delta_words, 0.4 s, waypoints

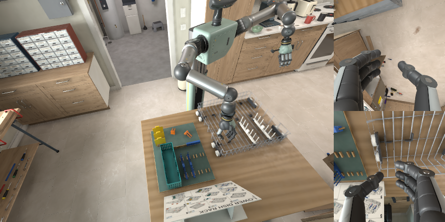R 293 851 502, 6 97 -23, 97 -1 24, 24, tips 0 -21 145, 23 20 147, 0 20 146, -23 20 146. L 840 713 1050, 17 96 -23, 12 21 97, 35, tips 0 27 145, 23 -26 146, 0 -26 146, -23 -26 147. Base. Camera 1014, -7 75 66, 100 10 0

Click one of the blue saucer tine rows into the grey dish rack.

R left 140 down 14 near 75 tipnear 2 cw 2 tipleft 6 close 1t500499500i500500500m500500500r500500500 L right 0 open 1t500500500i500500500m500500500r500500500 B500500500
